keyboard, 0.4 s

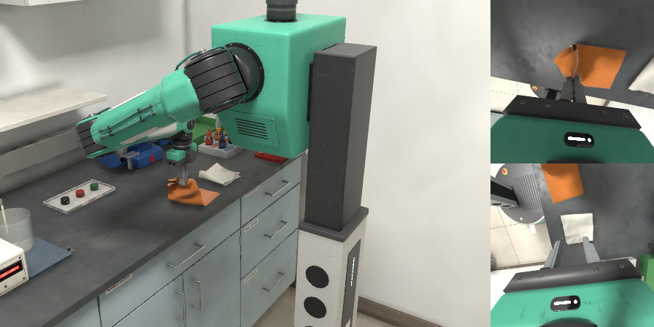R -73 620 1801, -13 97 -20, -85 0 53, 42. L -202 736 1570, 0 100 0, 48 0 88, 3. Base. Camera 832, 0 39 92, 100 -1 0

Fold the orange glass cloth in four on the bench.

L> d8 f4 w13 x3
